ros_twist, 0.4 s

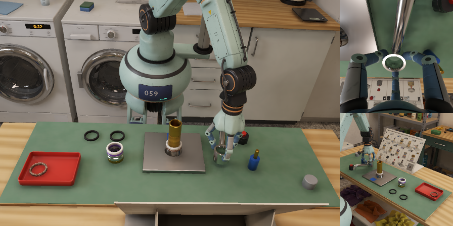R 476 221 74, 7 -1 -100, 50 87 3, 45, tips 0 -30 146, 19 14 144, -34 16 147. Base. Camera 1175 -7 764, -79 5 -62, 3 100 5

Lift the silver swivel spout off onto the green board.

twist: {linear: {x: 0.003, y: 0.009, z: -0.058}, angular: {x: -0.01, y: -0.02, z: 0.00}}
gripper: {position: 0.030}
thumb: {thumb_x: -0.003, thumb_y: -0.001, thumb_z: -0.001}
index: {index_x: 0.003, index_y: 0.000, index_z: 0.002}
middle: {middle_x: 0.002, middle_y: 0.003, middle_z: -0.001}
cmd_vel: {linear: {x: 0.000, y: 0.000}, angular: {z: 0.000}}
